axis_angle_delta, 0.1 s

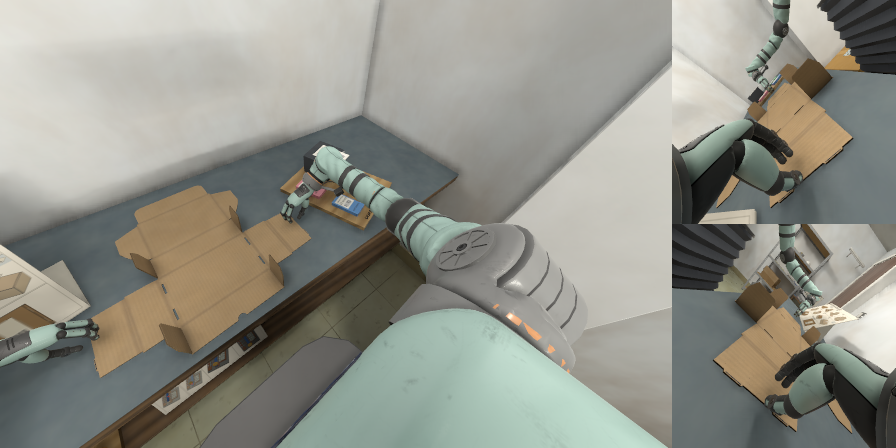R 506 -282 33, 1 23 -97, 6 97 23, 21, tips 13 23 105, 18 56 105, 3 56 105. L 500 256 33, 2 -23 -97, -8 97 -23, 20, tips 13 -23 104, 18 -56 105, 4 -56 105. Base. Camera 102 -53 591, 43 -45 -79, -66 -75 7

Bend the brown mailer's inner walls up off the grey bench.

right position: 0.0 0.0 -1.1; rotation: -0.98 0.01 -0.18 0.3; gripper: 2.1; thumb: 0.0 0.1 0.0; index: 0.0 0.0 0.0; middle: 0.0 0.0 0.0
left position: 0.0 0.1 -1.0; rotation: 0.97 0.10 0.23 0.3; gripper: 1.9; thumb: 0.0 0.0 0.0; index: 0.0 0.0 0.0; middle: 0.0 0.0 0.0
base: 0.0 0.0 0.0
